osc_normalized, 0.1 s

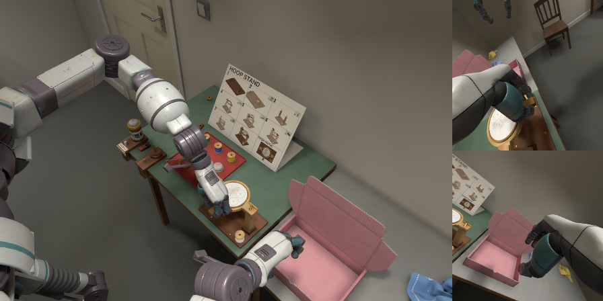R 666 -324 324, 34 3 -94, 88 34 33, 56, tips 21 20 153, 30 96 155, 6 96 154. L 595 -17 155, -1 -1 -100, -39 92 -1, 16, tips 22 -39 153, 33 -75 154, 9 -75 154. Base. Camera 430 -628 1164, 22 62 -75, 93 -36 -3

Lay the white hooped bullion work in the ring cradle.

[0.000, 0.000, 0.000, 0.000, 0.000, 0.000, 0.07, 0.000, 0.000, 0.000, 0.000, 0.000, 0.000, 0.000, 0.000, 0.000, 0.000, 0.000, 0.000, 0.000, 0.000, 0.000, 0.98, -0.014, 0.083, 0.043, 0.009, -0.042, 0.018, 0.005, -0.042, 0.023, 0.000, 0.000, 0.000]
